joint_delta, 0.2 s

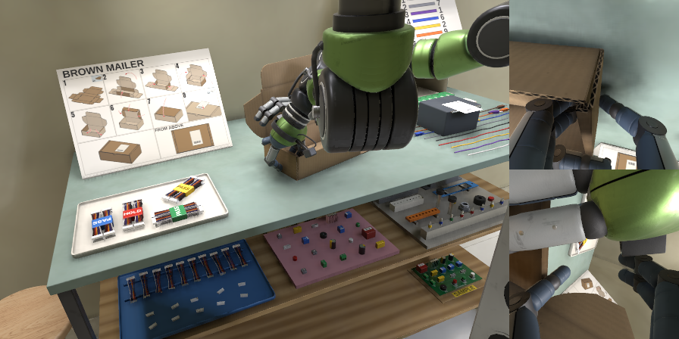R joints -28 15 68 30 -61 -91, 488 195 113, -14 94 -30, -38 23 90, 59, tips 0 -38 145, 12 38 147, -12 38 146. L joints -21 -9 95 -40 -88 -48, 459 163 24, 42 -4 -91, -15 98 -12, 6, tips 0 13 145, 12 -10 145, -12 -9 145. Torso joints 729. Base. Camera -289 479 443, 84 -27 -47, -34 -94 -8

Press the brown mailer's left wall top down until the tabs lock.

R505509461527515471533t500468496i500500500m500501500 L502500503501498496494t500494498i500506498m500506497 T499 B500500500
